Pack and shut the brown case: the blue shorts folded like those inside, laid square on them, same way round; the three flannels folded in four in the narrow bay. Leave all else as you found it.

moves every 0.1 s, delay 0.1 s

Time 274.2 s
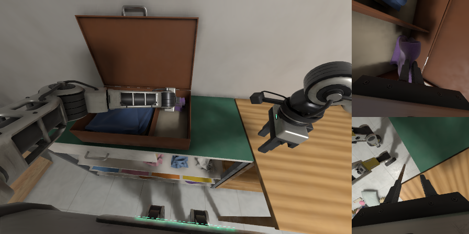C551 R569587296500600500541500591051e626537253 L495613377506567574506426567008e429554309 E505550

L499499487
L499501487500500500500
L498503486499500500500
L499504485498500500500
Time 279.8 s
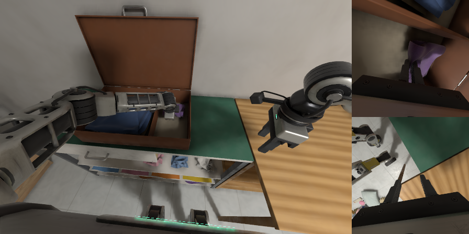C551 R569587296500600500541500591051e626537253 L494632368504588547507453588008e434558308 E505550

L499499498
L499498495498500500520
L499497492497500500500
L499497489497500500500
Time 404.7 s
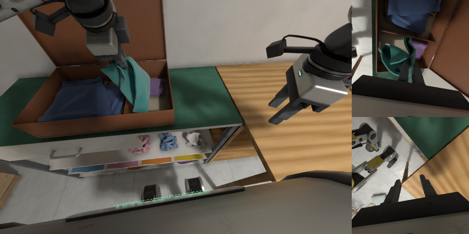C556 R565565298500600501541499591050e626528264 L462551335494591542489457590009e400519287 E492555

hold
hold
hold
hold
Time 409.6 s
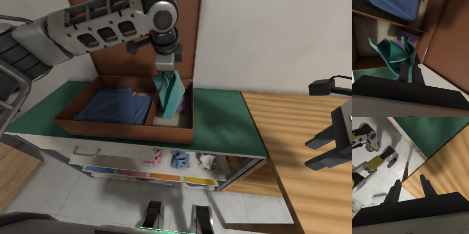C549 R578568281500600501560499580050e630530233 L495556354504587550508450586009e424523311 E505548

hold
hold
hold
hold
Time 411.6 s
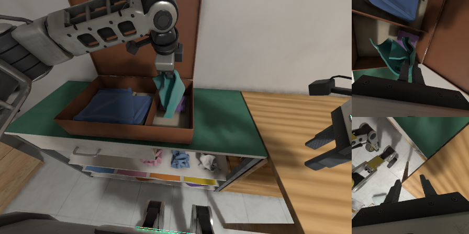C549 R578568281500600501560499580050e630530233 L495556354504587550508450586009e424523311 E505548

L493511498
L491513498
L491512497
L492513497
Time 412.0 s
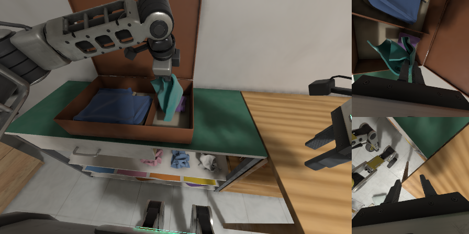C549 R578568281500600501560499580050e630530233 L493559353505587550508450586009e421526310 E505548

L492512498
L492512498
L493513498
L497514501502500500500
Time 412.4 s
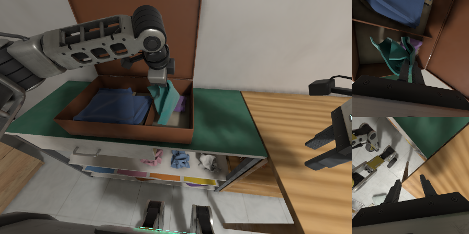C549 R578568281500600501560499580050e630530233 L489565352505587550508450586009e417529309 E505548

L500514504504500499500
L501515506504500499500
L502515506505500500500
L503515506505500500500
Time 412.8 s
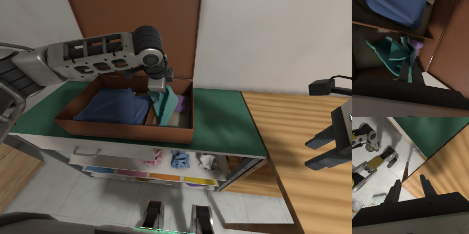C549 R578568281500600501560499580050e630530233 L488571354505584554508446584009e415532308 E505548

L503513505504500499500e501505500
L501508503e500500500
L500502501501500500500e500500500
hold
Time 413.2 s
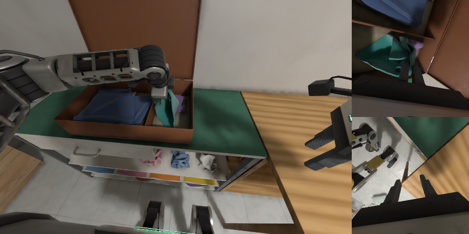C549 R578568281500600501560499580050e630530233 L489577355505581558507442581009e416535308 E505548

hold
L500500500
hold
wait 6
L501492499498502500500
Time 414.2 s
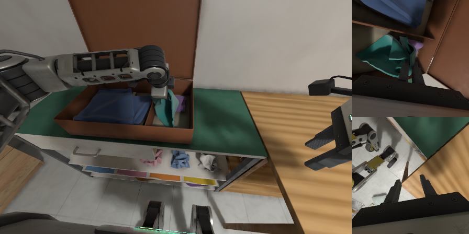C549 R578568281500600501560499580050e630530233 L489577356505581558507441581009e416535308 E505548

L502484498497504500500
L501482497496505501500
L501482497495505501500
L502482497495504500500
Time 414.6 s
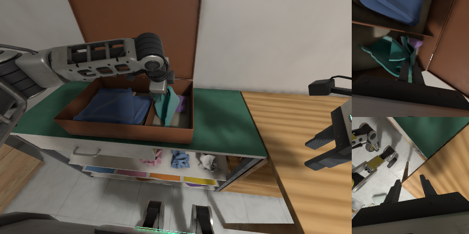C549 R578568281500600501560499580050e630530233 L490572355508583555512445583009e415532308 E505548

L502483498496505500500
L501490498497508501500
L499496498499510501500
L499499498500512500500
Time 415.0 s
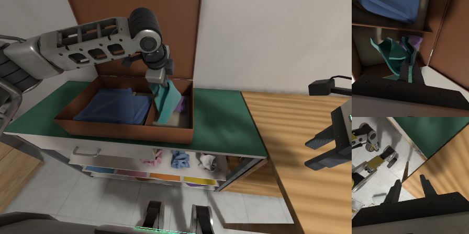C549 R578568281500600501560499580050e630530233 L490565354512587548520450584009e415529308 E505548

L499500498499512500500
L499500498499512500500
L499500498499512500500
L499500497499512501500
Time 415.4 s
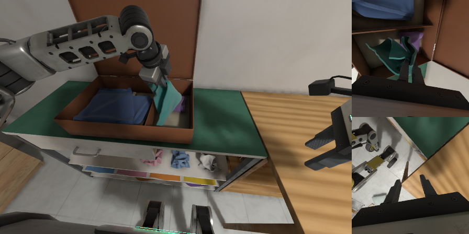C549 R578568281500600501560499580050e630530233 L490565353520587545535451580009e411530306 E505548

L499500497500512501500
L499500498500512500500
L499499498499512500500
L499499497499512500500
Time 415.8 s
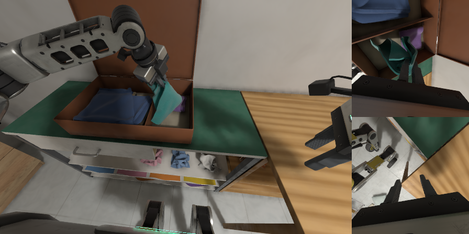C549 R578568281500600501560499580050e630530233 L489565352526588541548452573009e408531305 E505548

L499500498499511500500
L500505499500507500500e496501498
L501509500501503499500e497502498
L501511500502501498500
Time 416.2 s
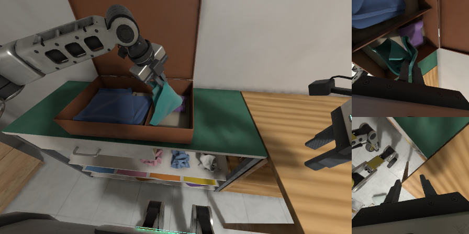C549 R578568281500600501560499580050e630530233 L489565351533588534560453564009e406531304 E505548

L501511501502501498500
L502511504502501498500
L503511505503500497500
L503511506504500497500
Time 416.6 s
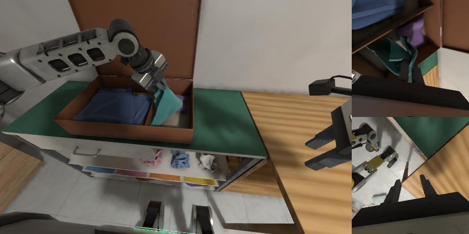C549 R578567281500600501560499580050e630530233 L490570352536586536560449561009e405534303 E505548

L504511506503500497500
L504512506503500497500
L504511506503500497500
L502506504502500498500
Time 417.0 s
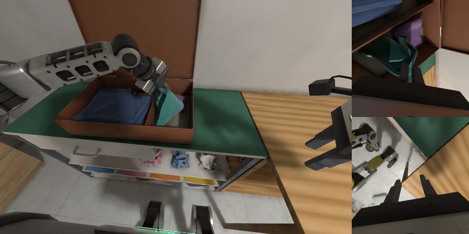C549 R578568281500600501560499580050e630530233 L491575354540582540558443559009e404538302 E505548

hold
hold
hold
hold
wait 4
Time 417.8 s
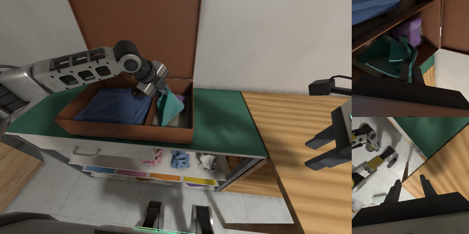C549 R578568281500600501560499580050e630530233 L492577355541581542557441558009e404539302 E505548

L501504502502496499500
L502508504503492497500
L503510504504492497500
L503509504504492497500
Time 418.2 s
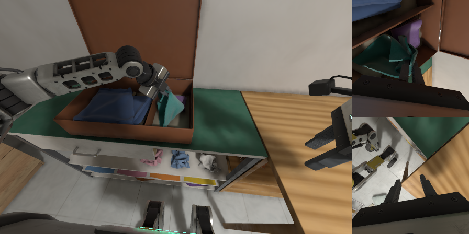C549 R578568281500600501560499580050e630530233 L492579356540579546552439560009e404541302 E505548

L503509504503492497500
L502509503503492497500
L501509501503491498500
L501507499502491499500
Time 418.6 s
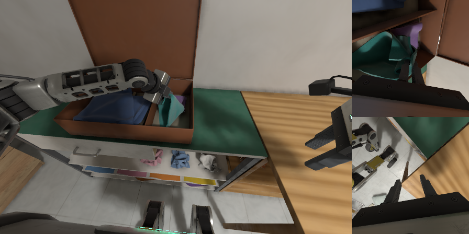C549 R578568281500600501560499580050e630530233 L493583358537574556540433562009e406544302 E505548

L502507498501491499500
L502507497501491499500
L501507497502490500500
L501506497502491500500
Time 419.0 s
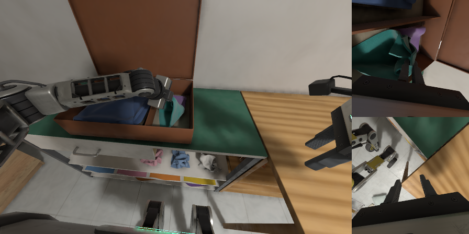C549 R578568281500600501560499580050e630530233 L494586357529573562531431566009e408548302 E505548

L501504498
L500502499500498500500
hold
hold
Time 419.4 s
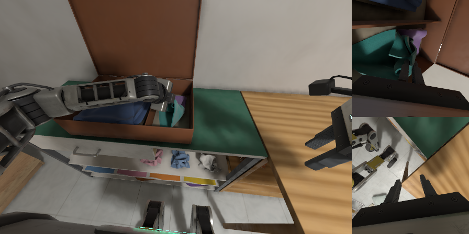C549 R578567281500600501560499580050e630530233 L494588356525572565526430567009e411550303 E505548

hold
hold
hold
hold
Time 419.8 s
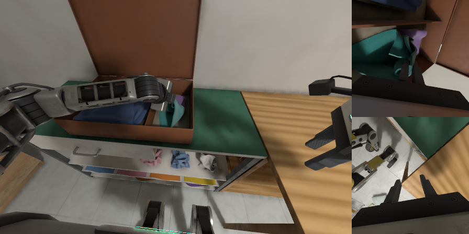C549 R578568281500600501560499580050e630530233 L494588356525572565526430567009e411550303 E505548

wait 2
L500500500499500500500
L501502498497498500500
L501504496496496501500
L501504495497495501500
L500504495497495501500
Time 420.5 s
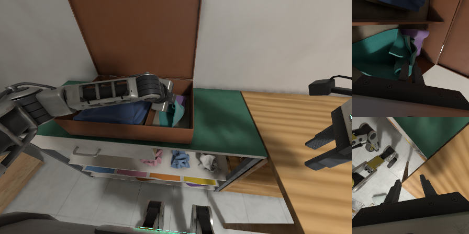C549 R578568281500600501560499580050e630530233 L495589355523574563525433570009e412550304 E505548

L501504495496496501500
L501504495496495501500
L500504495496495501500
L501504495496496501500e507496504
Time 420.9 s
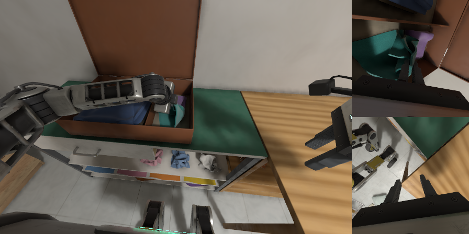C549 R578567281500600501560499580050e630530233 L495590353518577561521436574009e415551305 E505548

L501504496496496501500e507496504
L501504495496495501500e507501503
L501504495496495501500
L500503495496495501500
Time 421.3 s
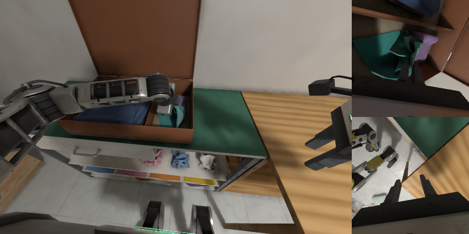C549 R578568281500600501560499580050e630530233 L495592351512581557517441579009e418550307 E505548

L501503495496496501500
L501504495496496501500
L500505495496496500500
L500504495495497500500
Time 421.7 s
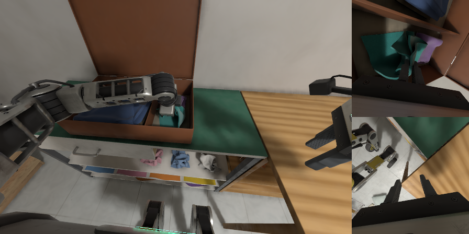C549 R578567281500600501560499580050e630530233 L496594349507585552511447584009e421551308 E505548

L501504494495497500500
L501504494495497500500
L500504495495497500500
L500504495495497500500
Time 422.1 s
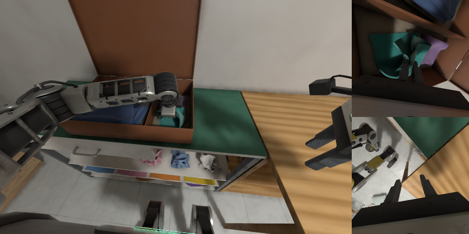C549 R578567281500600501560499580050e630530233 L496595347505588547507452588009e423552308 E505548

L501505495495497501500
L501504495495497501500
L500504495496497500500
L500504495496497500500
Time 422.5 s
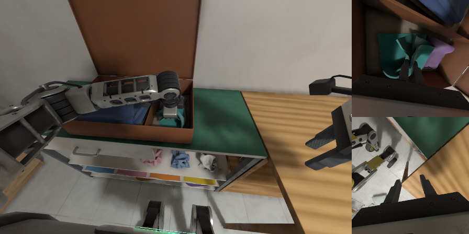C549 R578567281500600501560499580050e630530233 L496597344502592540503460592009e425552308 E505548

L501504495495497500500
L501504495495497500500
L500504494495497500500
L500504494495497500500
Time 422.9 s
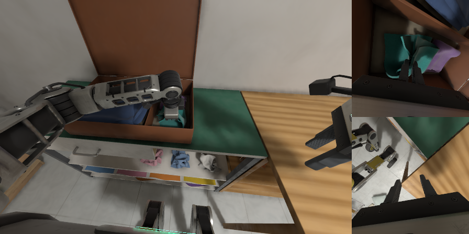C549 R578567281500600501560499580050e630530233 L496599342500594534499466594009e426553308 E505548

L501504495495497500500
L501504495495498500500
L500505495495498500500
L499505496494498500500
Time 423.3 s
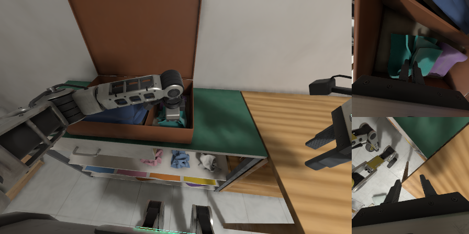C549 R578567281500600501560499580050e630530233 L497601340499596527495473596009e427554308 E505548

L500505495494499499500
L500504495495499499500
L500504496495498500500
L500505495494498500500
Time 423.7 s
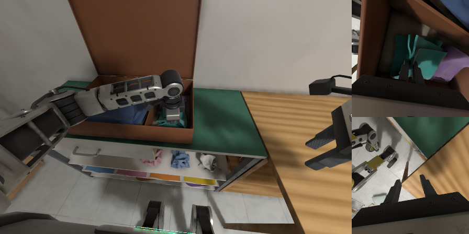C549 R578567281500600501560499580050e630530233 L496603337499598518492482598009e428556308 E505548

L500505495494498499500
L500505496495498499500
L500504495495498500500
L500503496496499500500
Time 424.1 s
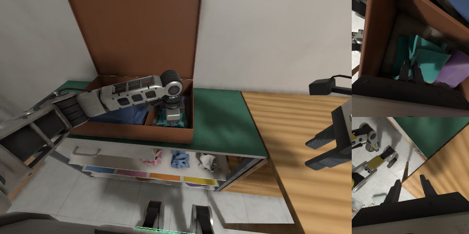C549 R578567281500600501560499580050e630530233 L496605335499600509489491599009e428557308 E505548

hold
hold
hold
L500500500500500500510
L500500499498500500500
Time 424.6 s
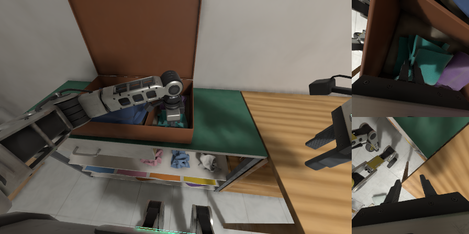C549 R578567281500600501560499580050e630530233 L496606334499600506488494599009e429558308 E505548

L500499497497500500514
L500499496496500499500
L500500495494501499503
L500501496494501500500
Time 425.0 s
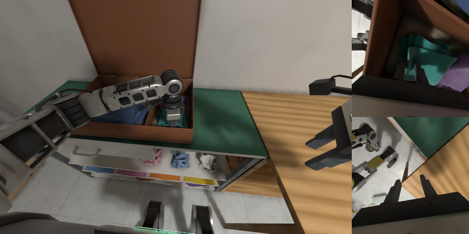C549 R578567281500600501560499580050e630530233 L497606333500600502489498599023e429558308 E505548

L501501495495501499500
L501501494495501499500
L500501494494502500500
L500500494494502500500
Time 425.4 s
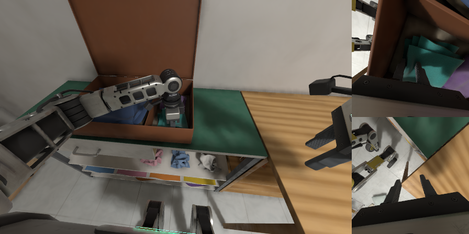C549 R578567281500600501560499580050e630530233 L497606331501600493490507599026e430558307 E505548

L500500493495502499500
L500501493495502499500
L500501495496501500500
hold
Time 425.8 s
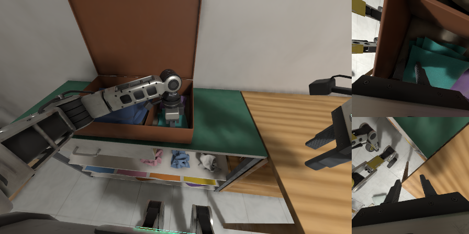C549 R578567281500600501560499580050e630530233 L497606328501599485493515599026e430559307 E505548

L500500499
hold
hold
L500491500502501500500
L500481501504501500503
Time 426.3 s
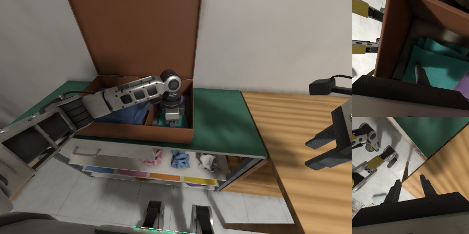C549 R578567281500600501560499580050e630530233 L497607327501599483494517598026e430559307 E505548

L499477502505501500500
L499477501504501500505e497486504
L497475502503501501500e494476506
L495473503503502501503e493473506
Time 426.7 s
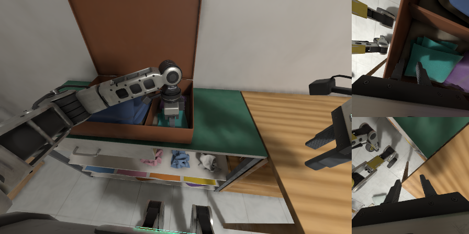C549 R578567281500600501560499580050e630530233 L496597328501599489496511599031e429555309 E505548

L495472503504503500500e492471505
L495472502503502500503e492475503
L495472503503502500500e494477502
L495472503503502500500e493475501
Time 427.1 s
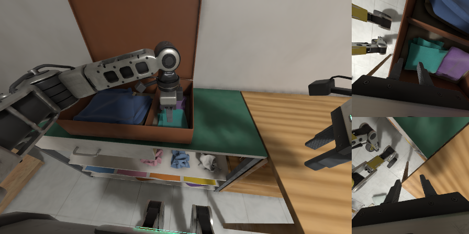C549 R578568281500600501560499580050e630530233 L494585329500600495498505600037e426543311 E505548

L495473503503502500500e496475501
L493474502503502500505e493476500
L485478498504503500500
L478483494504503500500
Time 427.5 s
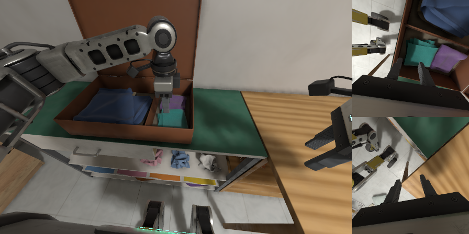C549 R578568281500600500560499580050e630530233 L491573330500600500502500600042e423532311 E505548

L474486492504502500500
L474487491504502500505e474489488
L474486491504502500500e473488486
L474486492504502500500e474491485
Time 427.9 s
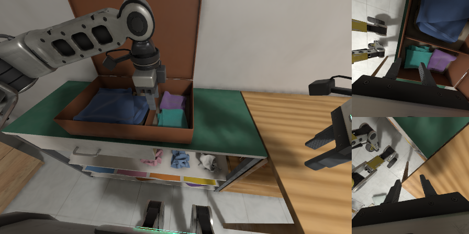C549 R578568281500600501560499580050e630530233 L481566327501600507506493600047e412528307 E505548

L473486492504502500500e475495484
L475487492504502500500
L485492495
L496498499501501500503
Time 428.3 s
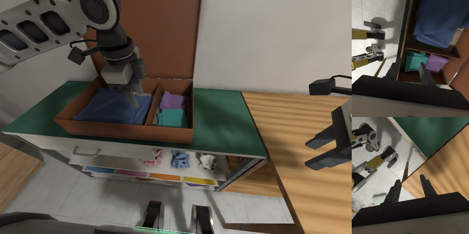C549 R578567281500600501560499580050e630530233 L469560323501599513509487599047e401525300 E505548

hold
hold
L500500500
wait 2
B499500497
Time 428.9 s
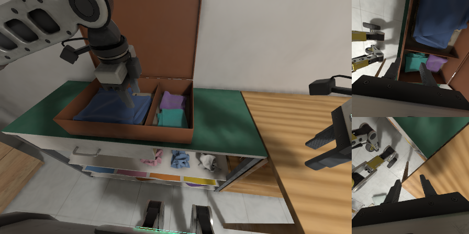C549 R578567281500600501560499580050e630530233 L468559323502599514510486599050e400525299 E505548

B495500488
B489500475
L501499499 B483501461
B479501450
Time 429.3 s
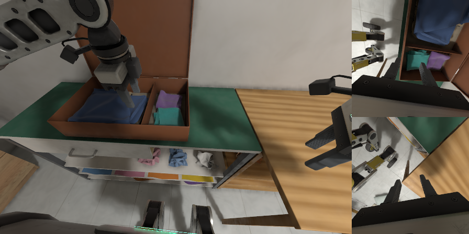C549 R578567281500600500560499580050e630530236 L468559323502599514510486599050e399525298 E505548

R501500499 B475501441
R501500499 L501500500 B472501435
B470502430
L500500500 B469502427
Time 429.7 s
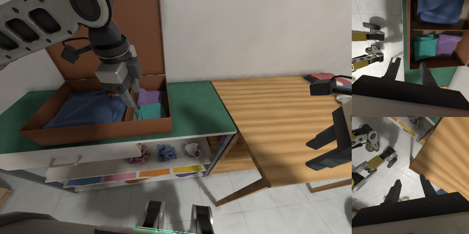C549 R578567280500600501561499580050e630530238 L468559323501599514510486599050e398524298 E505548

B469502427
B471502430
B473502436
B476502443
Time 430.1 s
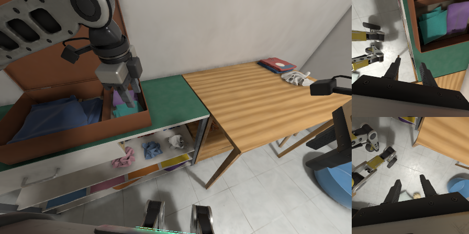C548 R578567280500600501560499580050e630530233 L468559323501599514510486599050e400524299 E505548

B480501453
B485501464
B490500476
R499500501 L499500500 B496500489
